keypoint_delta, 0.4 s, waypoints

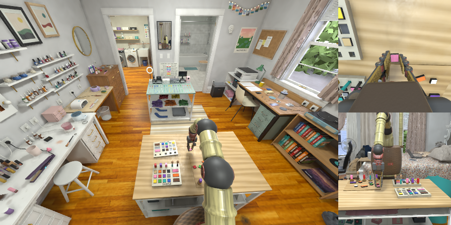R 222 1025 702, 1 100 -1, 99 -1 17, 27. Base. Camera 1092, 0 62 79, 100 0 0

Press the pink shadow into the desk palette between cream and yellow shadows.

R383501544507500504490501499 B500500500
